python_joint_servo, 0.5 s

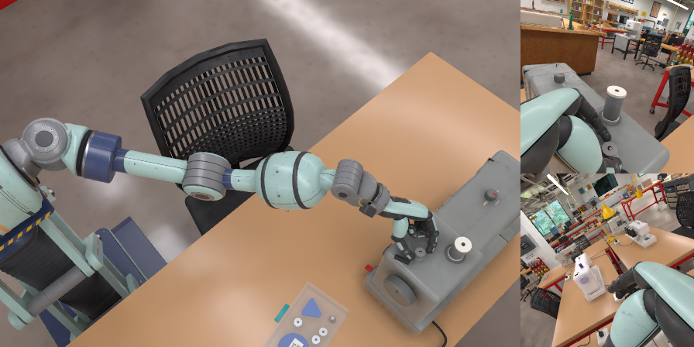R joints 139 41 -61 125 -86 93 -33, 333 -41 662, 40 78 -48, 87 -48 -7, 96, tips 15 -12 123, 21 106 124, 4 106 125, -13 107 122. L joints 68 39 7 41 18 -58 47, 733 672 303, 65 -25 -72, -38 -93 -2, 13, tips 16 -28 123, 15 -67 125, 7 -45 65, -10 -43 57. Torso joints 404. Camera 818 272 1265, -41 25 -88, 65 76 -8
right.servo_j([2.418, 0.710, -1.065, 2.176, -1.505, 1.618, -0.576])
right.gripper.move(0.096)
right.move_thumb(0.015, -0.012, 0.123)
right.move_index(0.021, 0.106, 0.124)
right.move_middle(0.004, 0.106, 0.125)
right.move_ring(-0.013, 0.107, 0.122)
left.servo_j([1.184, 0.678, 0.117, 0.709, 0.310, -1.004, 0.812])
left.gripper.move(0.013)
left.move_thumb(0.016, -0.028, 0.123)
left.move_index(0.015, -0.067, 0.125)
left.move_middle(0.007, -0.045, 0.065)
left.move_ring(-0.010, -0.043, 0.057)
torso.move(0.404)

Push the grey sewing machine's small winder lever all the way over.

right.servo_j([2.418, 0.711, -1.064, 2.177, -1.504, 1.618, -0.576])
left.servo_j([1.185, 0.677, 0.115, 0.743, 0.304, -1.035, 0.825])
left.gripper.move(0.020)
left.move_thumb(0.014, -0.020, 0.125)
left.move_index(0.016, -0.067, 0.125)
